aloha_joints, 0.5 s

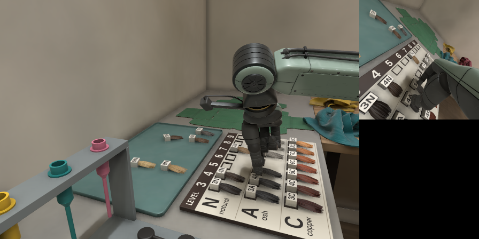R joints -89 -4 100 -32 -110 95, 184 305 852, -10 -12 -99, 96 -28 -6, 18, tips 20 30 148, 20 84 150, 8 52 86, -13 48 79. Torso joints 788. Base. Camera -369 423 1149, 94 12 -32, 12 -99 -3
[-1.557, -0.074, 1.739, -0.557, -1.916, 1.662, 0.16, 0.020, 0.030, 0.148, 0.020, 0.084, 0.150, 0.008, 0.052, 0.086, -0.013, 0.048, 0.079, 0.788, 0.000, 0.000, 0.000]

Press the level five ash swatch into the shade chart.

[-1.559, -0.068, 1.672, -0.530, -1.866, 1.693, 0.15, 0.020, 0.030, 0.148, 0.021, 0.081, 0.150, 0.008, 0.052, 0.089, -0.014, 0.048, 0.079, 0.786, 0.000, 0.000, 0.000]
